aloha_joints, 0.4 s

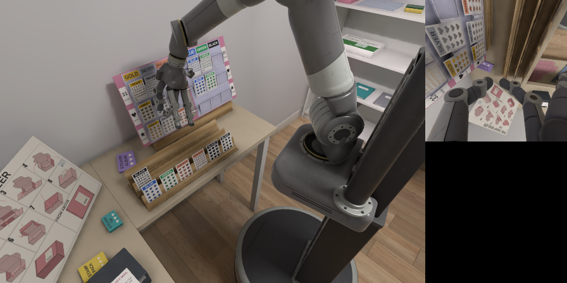R joints -33 21 -33 108 26 57 152, 613 143 1022, 20 34 -92, -97 21 -14, 12, tips 0 -19 176, 30 125 157, 0 17 178, -30 124 157. Torso joints 730. Base. Camera 8 639 1558, 44 -58 -68, -81 -59 -3
[-0.578, 0.358, -0.571, 1.879, 0.459, 0.994, 2.660, 0.08, 0.000, -0.019, 0.176, 0.030, 0.125, 0.157, 0.000, 0.017, 0.178, -0.030, 0.124, 0.157, 0.730, 0.000, 0.000, 0.000]

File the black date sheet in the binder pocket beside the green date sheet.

[-0.685, 0.447, -0.522, 1.855, 0.526, 0.933, 2.798, 0.08, 0.000, -0.019, 0.176, 0.030, 0.125, 0.157, 0.000, 0.017, 0.178, -0.030, 0.123, 0.157, 0.730, 0.000, 0.000, 0.000]
